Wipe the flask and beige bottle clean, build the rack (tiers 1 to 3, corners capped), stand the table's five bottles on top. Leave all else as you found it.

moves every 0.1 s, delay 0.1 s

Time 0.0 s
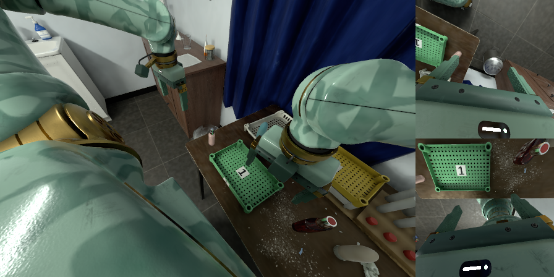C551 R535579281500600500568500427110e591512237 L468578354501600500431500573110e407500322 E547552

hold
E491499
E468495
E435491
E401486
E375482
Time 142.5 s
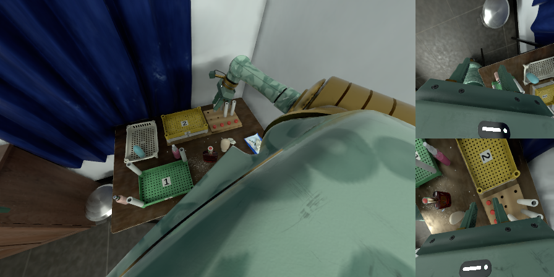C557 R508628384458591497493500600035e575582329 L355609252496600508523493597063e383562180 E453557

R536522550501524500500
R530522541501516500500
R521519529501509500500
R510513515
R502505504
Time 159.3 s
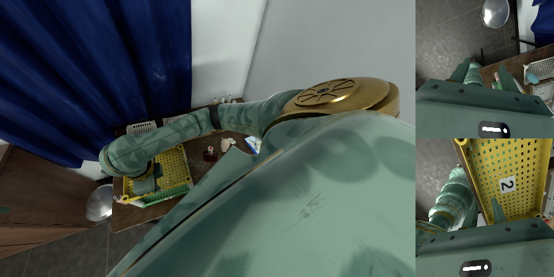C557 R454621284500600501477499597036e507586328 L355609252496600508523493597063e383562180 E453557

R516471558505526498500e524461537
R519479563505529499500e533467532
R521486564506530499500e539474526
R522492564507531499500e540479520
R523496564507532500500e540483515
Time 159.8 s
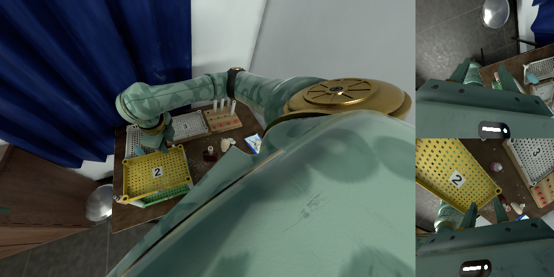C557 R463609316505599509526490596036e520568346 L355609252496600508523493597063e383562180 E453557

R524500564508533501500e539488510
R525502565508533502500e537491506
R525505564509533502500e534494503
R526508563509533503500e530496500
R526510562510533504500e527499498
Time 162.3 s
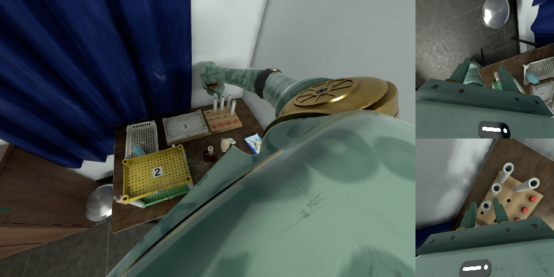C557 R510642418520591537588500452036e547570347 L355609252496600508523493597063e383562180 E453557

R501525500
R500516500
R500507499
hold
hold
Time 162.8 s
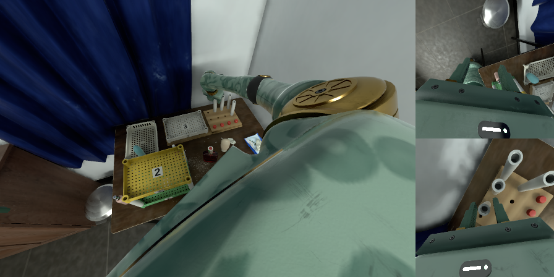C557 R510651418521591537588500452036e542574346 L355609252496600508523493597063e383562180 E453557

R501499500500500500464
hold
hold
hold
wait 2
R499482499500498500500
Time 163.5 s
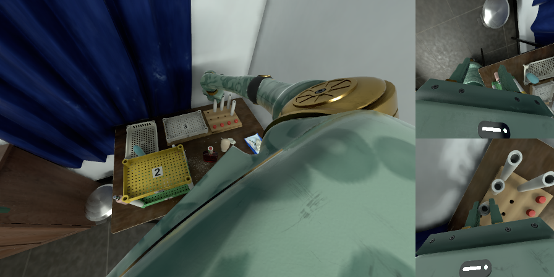C557 R511651418521591537588500452021e542574346 L355609252496600508523493597063e383562180 E453557

R496464498500494500500
R489453491500486500500e530478507
R479450482500478500500
R470452473499472500500
R464457466499469500500
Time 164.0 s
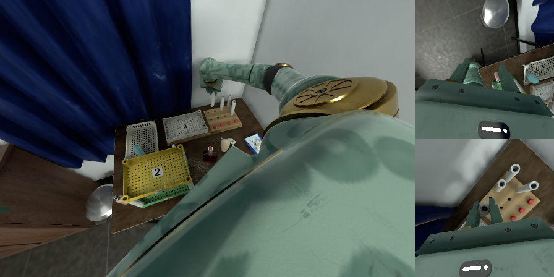C557 R504631413511590542597500474021e554566348 L355609252496600508523493597063e383562180 E453557

R460463461500467500500
R457467458500465500500
R455471455499464500500
R456475454499465500500
R455479451500465500500
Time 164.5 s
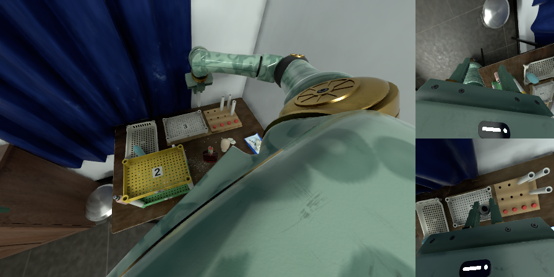C557 R482613392485591540594500534021e560560349 L355609252496600508523493597063e383562180 E453557

R455481449500466500500
R455483447500467500500
R455485447500470500500
R455488447500475500500
R457490448499481500500
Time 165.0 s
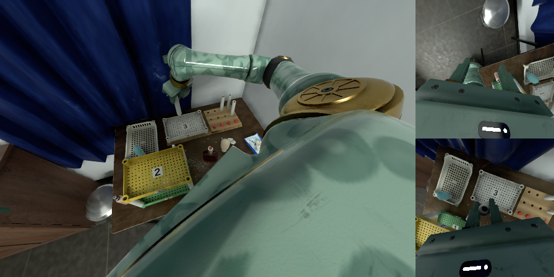C557 R459604365466590526560499580020e552562350 L355609252496600508523493597063e383562180 E453557

R458491448499489500500
R458492448
R458495449
R459496449
R459498448
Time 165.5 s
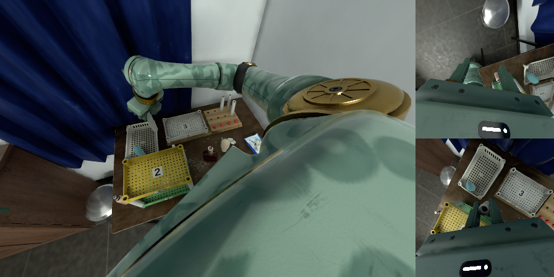C557 R437601338463591521548500587020e527566349 L355609252496600508523493597063e383562180 E453557

R460500448
R462502451
R464504454
R472507463
R481508474
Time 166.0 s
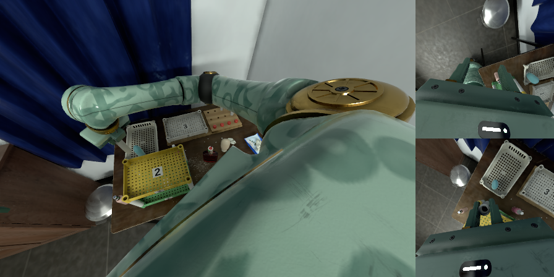C557 R416602312464591521549499587020e500567338 L355609252496600508523493597063e383562180 E453557

R491505487
hold
R501500500
R501500500
hold
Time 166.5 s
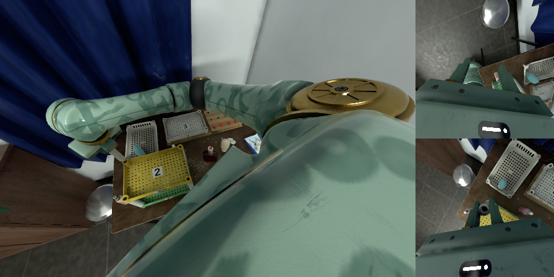C557 R413604307463591521548500588020e494568333 L355609252496600508523493597063e383562180 E453557

hold
R500504500
R499508500
R499510500
R500511500
R501512500
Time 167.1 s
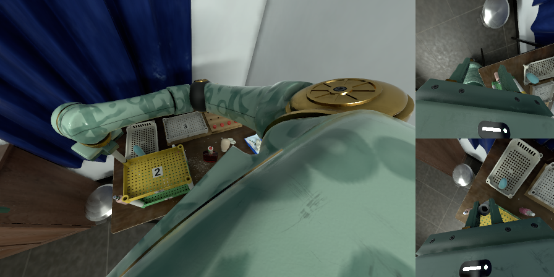C557 R412607307463591521548500588020e494569333 L355609252496600508523493597063e383562180 E453557

R501511500
R501507500
hold
hold
R500505500
hold
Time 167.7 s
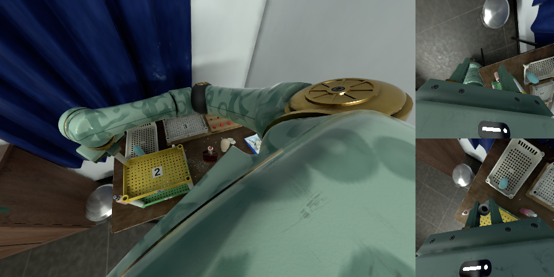C557 R412610307463590521548500588020e495571332 L355609252496600508523493597063e383562180 E453557

R499509501
R498513501
R498514501
R499514501
R501508501
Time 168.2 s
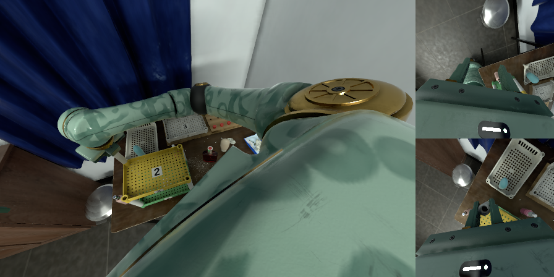C557 R411610308463590521548499588020e494571332 L355609252496600508523493597063e383562180 E453557

R502503500499500499515
R501502500
R501501499
hold
hold
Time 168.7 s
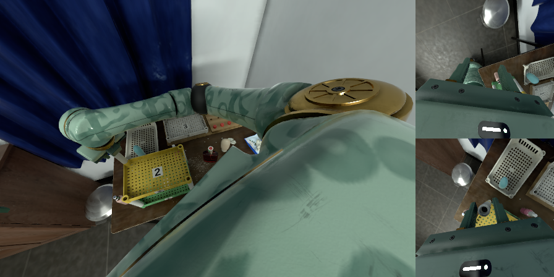C557 R412611307463591521548500587035e495571332 L355609252496600508523493597063e383562180 E453557

hold
hold
R501483501
R503467503
R509463510
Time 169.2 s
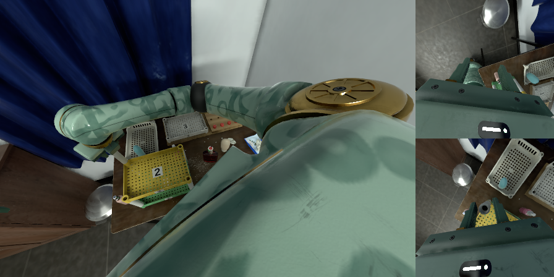C557 R413606307463591521548500588035e495570332 L355609252496600508523493597063e383562180 E453557

R517468520
R528474533
R537480543
R543488549500501500500e551496526
R544494550500502500500e554500520
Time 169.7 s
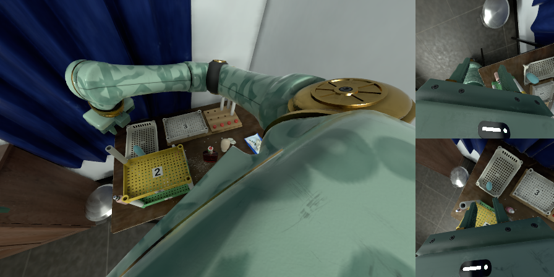C557 R426592323463591520548500587035e505561343 L355609252496600508523493597063e383562180 E453557

R544500551500506500500
R545503552501511500500
R546506551501515499500
R546507549500516499500
R546509550500517500500
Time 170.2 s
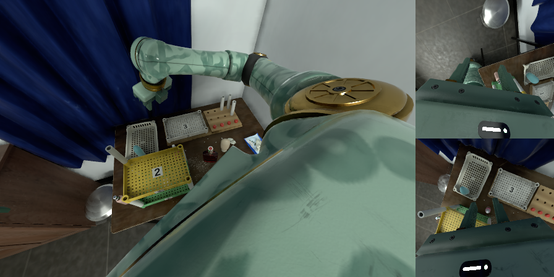C557 R449593350467590527563500578035e533560351 L355609252496600508523493597063e383562180 E453557

R547512550500518500500
R547514549500519499500
R545516547500519499500
R545517547500519500500
R546519547501519500500
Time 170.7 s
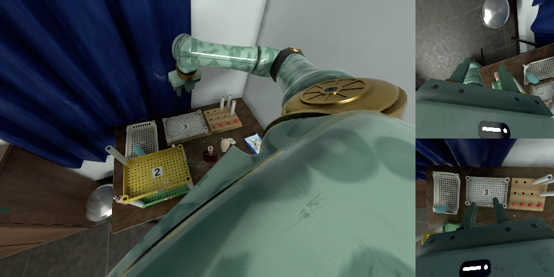C557 R473600376478591536585500553035e556557351 L355609252496600508523493597063e383562180 E453557

R546521546501519500500
R546523545500518500500
R545524543500517500500
R545527542500517500500
R544531541500516500500
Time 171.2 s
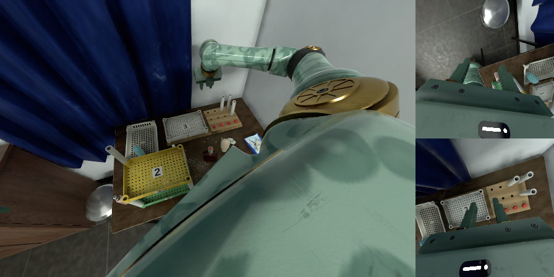C557 R497613401491591541598500522035e567554347 L355609252496600508523493597063e383562180 E453557

R542533539501514500500
R540537536501511500500
R536540532500507500500
R525540522
R515535513
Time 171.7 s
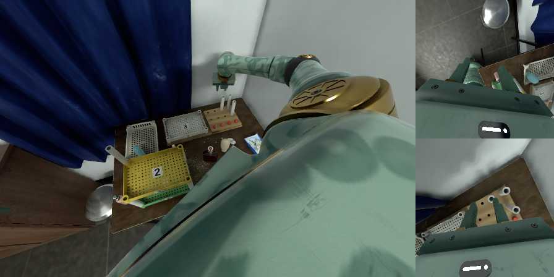C557 R518632420499591542600500502035e567559346 L355609252496600508523493597063e383562180 E453557

R507521505
R501507501501500500500
hold
hold
hold
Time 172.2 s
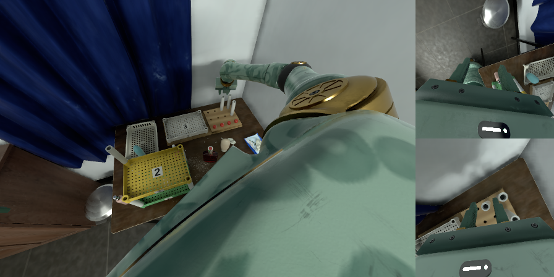C557 R521639422499591543600500502035e564563346 L355609252496600508523493597063e383562180 E453557

hold
R499500499
hold
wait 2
R500514500
R500528500
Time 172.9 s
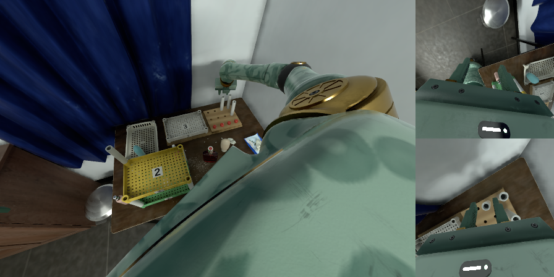C557 R521639422499591542600500502035e564564346 L355609252496600508523493597063e383562180 E453557

R500530500
R500521500
R500511499
hold
hold
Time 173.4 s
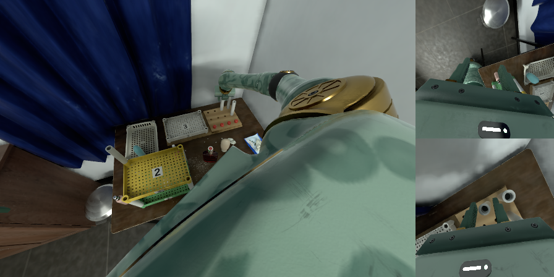C557 R521651422499591542600500502035e558570345 L355609252496600508523493597063e383562180 E453557

R500499500500500500465
hold
hold
hold
R501500500
hold
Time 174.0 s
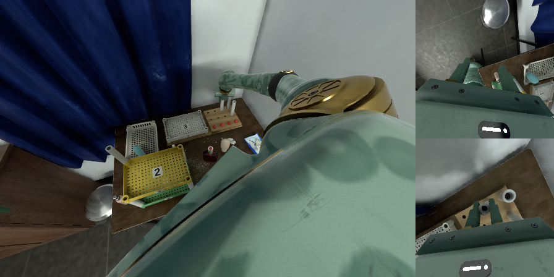C557 R521651422499591542600500502020e558570345 L355609252496600508523493597063e383562180 E453557

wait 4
R501500500
hold
hold
R500483500500498500500
R499465499500494500500
R493449497500486500500
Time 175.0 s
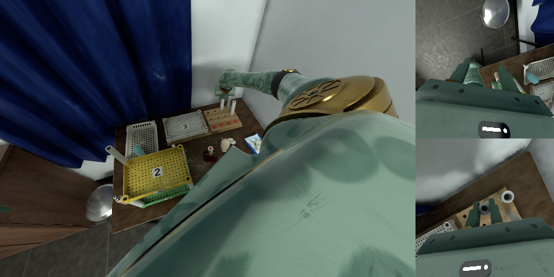C557 R521647422498591542600500504020e560569345 L355609252496600508523493597063e383562179 E453557

R486444494500478500500
R477442488500472500500
R470446482499469500500
R466452473499467500500
R464459467500466500500
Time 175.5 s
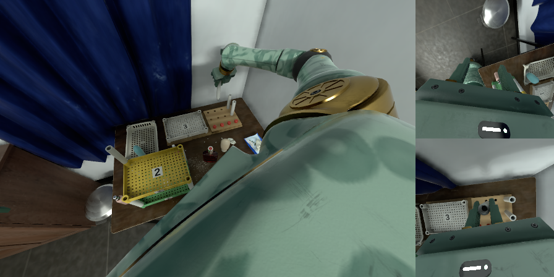C557 R510619416480591537588500547020e571555346 L355609252496600508523493597063e383562180 E453557

R464467461500466500500
R464472457499466500500
R467479454499467500500
R468482450499466501500
R470486448499466501500
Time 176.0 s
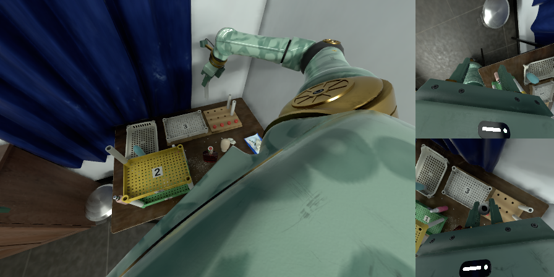C557 R492604395463591520546499589020e574550345 L355609252496600508523493597063e383562180 E453557

R472489447500466500500
R474491444500466500500e492501504
R475493443499466500500
R476496440499466500500
R478498439499466500500
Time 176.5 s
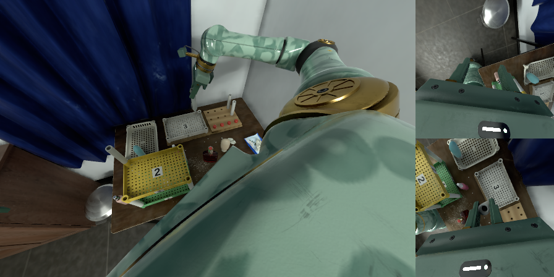C557 R479599366459591495487500599020e572550347 L355609252496600508523493597063e383562180 E453557

R480500437499467500500
R481502437499469501500
R483505440500472501500
R486507445500476500500
R490509457499484500500
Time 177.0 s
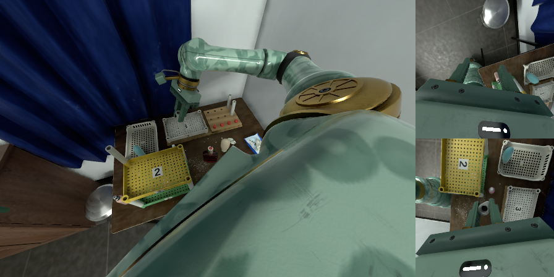C557 R469601334467591473436500577020e561558349 L355609252496600508523493597063e383562180 E453557

R494509470499492500500
R497506484500497500500
hold
hold
hold
R500504498
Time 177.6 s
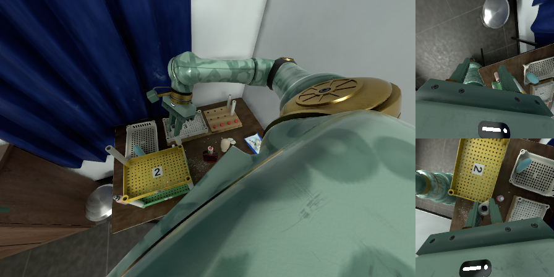C557 R466604323471591470428500569020e554562349 L355609252496600508523493597063e383562180 E453557

R500509497
R500511497
R500512499
R500512500
R501511500
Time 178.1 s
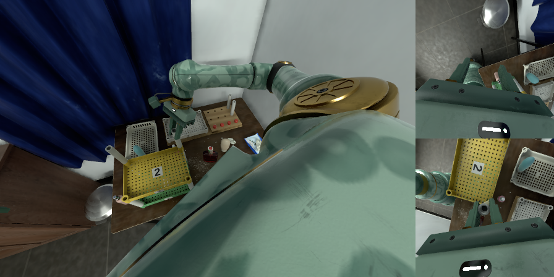C557 R466609322471591469428500569020e554565348 L355609252496600508523493597063e383562180 E453557

R501506500
hold
hold
hold
R499509499
R499513498
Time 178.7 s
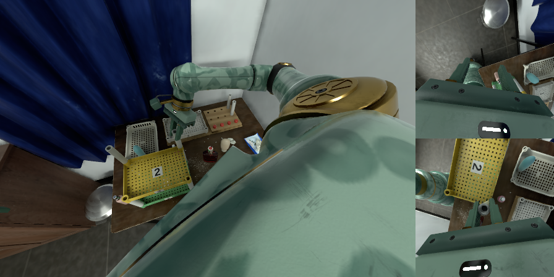C557 R466610323470591469428500569020e554565348 L355609252496600508523493597063e383562180 E453557

R499514498
hold
R499509499
R500503499500500499514
R501502500
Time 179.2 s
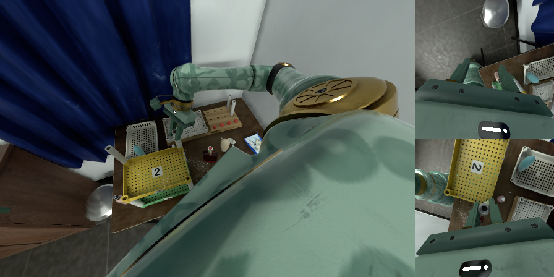C557 R466610323470591470428500569020e554566348 L355609252496600508523493597063e383562180 E453557

R500500499
hold
hold
hold
hold
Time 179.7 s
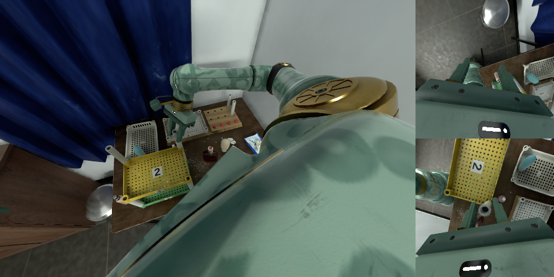C557 R466611322471591470428500569034e554566348 L355609252496600508523493597063e383562180 E453557

R501484501
R502469503
R505468513
R510475525
R517484542499502500500
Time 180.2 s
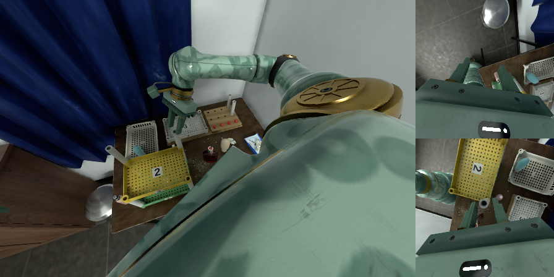C557 R468600326471591470428500569034e555561350 L355609252496600508523493597063e383562180 E453557

R524492555500505500500
R527499560500510500500
R529504562500515500500
R531509561500518500500
R532511560501520500500
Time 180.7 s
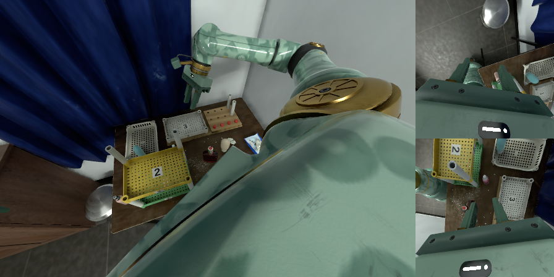C557 R481598356466590474441501581034e567552348 L355609252496600508523493597063e383562180 E453557

R533514557501521500500
R535516556501522500500
R538518554501522500500
R539520552500522500500
R542523549500522500500
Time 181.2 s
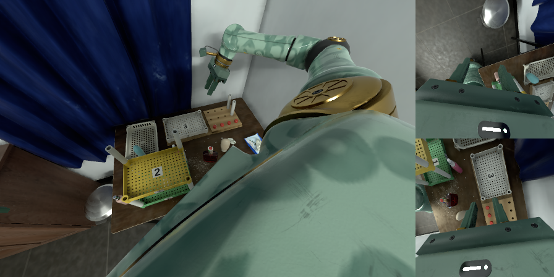C557 R499607386459590489476500597034e576548345 L355609252496600508523493597063e383562180 E453557

R544526545501521499500
R547530539501520499500
R548533533501520500500
R547539524501518500500
R544543515500515500500
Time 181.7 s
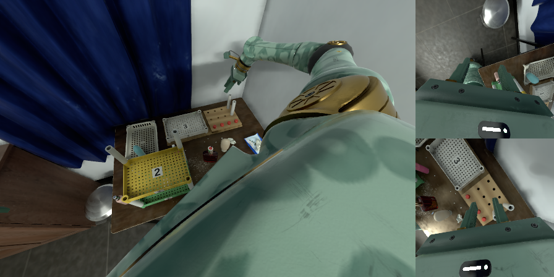C557 R524622408458590505513500599034e578549343 L355609252496600508523493597063e383562180 E453557

R531543506500509499500
R518539500
R507524498
R502509498
hold
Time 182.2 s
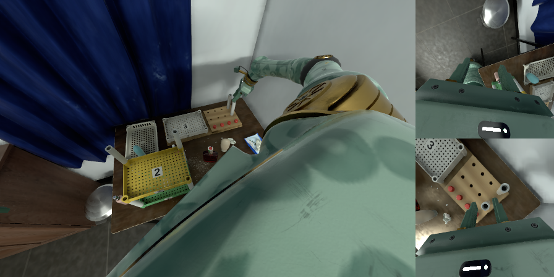C557 R536639410459591510524500597034e577557342 L355609252496600508523493597063e383562179 E453557

hold
R500514499
R500528499
R499530499
R499522500
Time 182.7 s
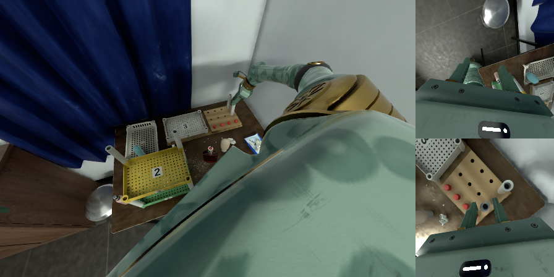C557 R536647409459591510523500597034e574561342 L355609252496600508523493597063e383562180 E453557

R500511500
R500504499
hold
R500500500500501500466
hold
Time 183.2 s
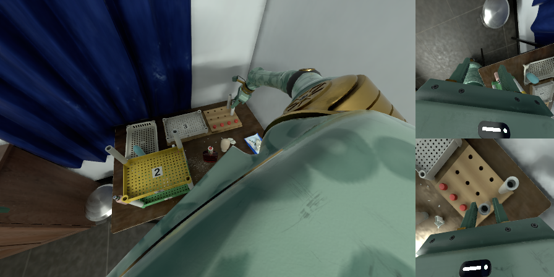C557 R535651409459591510524500597029e571566342 L355609252496600508523493597063e383562180 E453557

hold
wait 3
R499484500
R495468501
R484457502
R470455500500499501500
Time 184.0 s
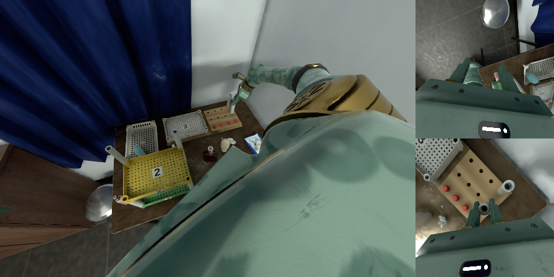C557 R535645410460591510525500597021e574562342 L355609252496600508523493597063e383562179 E453557

R460454494500498500500
R455457486500497500500
R453461478500496500500
R454466471499495501500
R454471465499495501500e499490503
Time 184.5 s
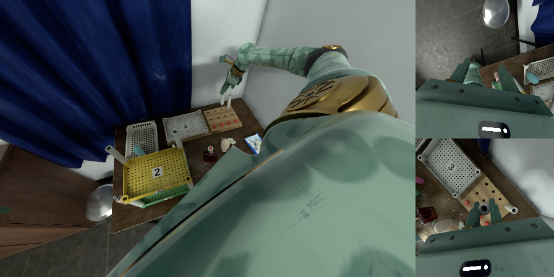C557 R514622405459591510521499598021e577551343 L355609252496600508523493597063e383562180 E453557

R455474461499495500500
R456477458500494500500
R456480454500494500500
R458483452499494500500
R460485451499494500500
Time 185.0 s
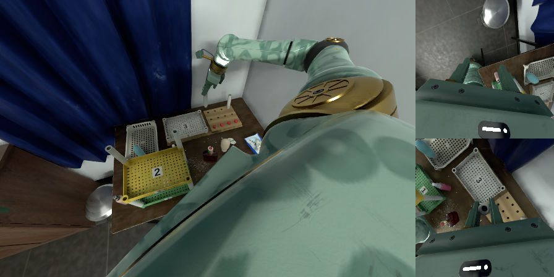C557 R490609384459591506511499599021e575549345 L355609252496600508523493597063e383562180 E453557

R461487449499493501500
R462489448499493501500
R463490447500494500500
R464492446500494500500
R465493446499494500500
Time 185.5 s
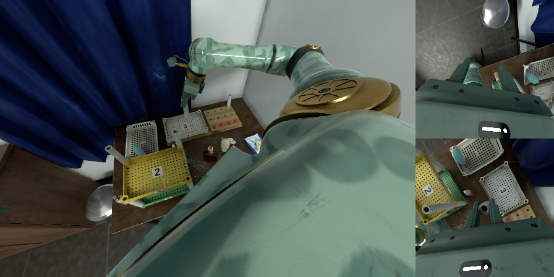C557 R469602357458591500500500600021e565555348 L355609252496600508523493597063e383562180 E453557

R466494445499493500500
R467495445500493500500
R467496444500494500500
R468498443500494500500
R469499443499494500500
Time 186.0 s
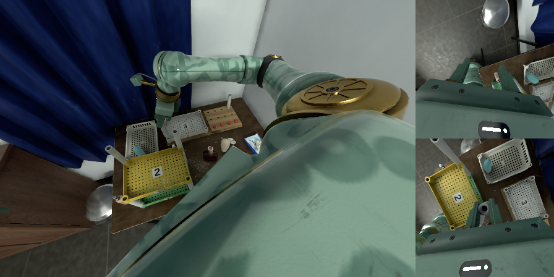C557 R451599328459591495488500599021e542562351 L355609252496600508523493597063e383562180 E453557

R469500442499494501500
R470501442500495501500
R471502441500495500500
R472503441499495500500
R474504444499495500500e452509472
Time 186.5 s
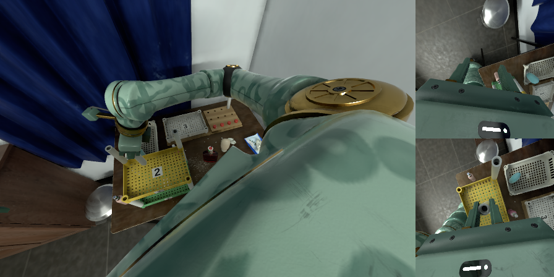C557 R435600297460591491478500598021e513566345 L355609252496600508523493597063e383562180 E453557

R477506449500496500500
R482508458500498501500
R487508470
R494505485
R499502496
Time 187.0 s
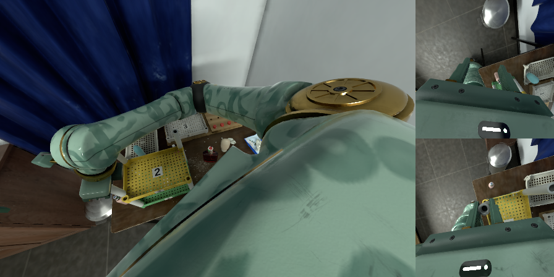C557 R424604272460591489473500596021e493570331 L355609252496600508523493597063e383562180 E453557

hold
hold
R500504499
R500509498
R501511499
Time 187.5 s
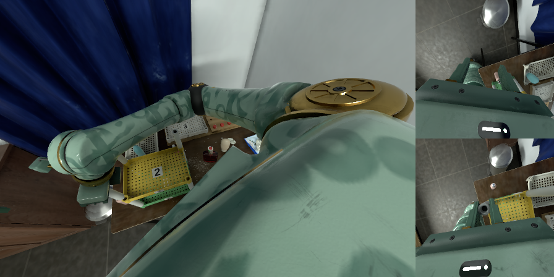C557 R423605271460591489473500596021e492571330 L355609252496600508523493597063e383562180 E453557

R501511500
R501511500
R500514500
R500508500
hold
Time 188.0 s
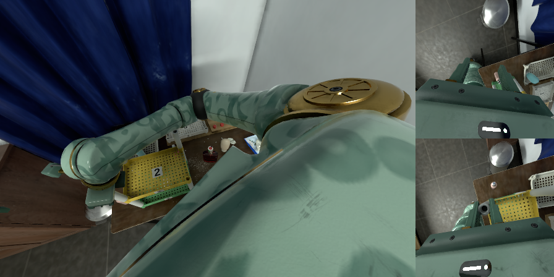C557 R423610271460591489473500596021e494574329 L355609252496600508523493597063e383562180 E453557

R500505500
hold
hold
R498510500
R497514499
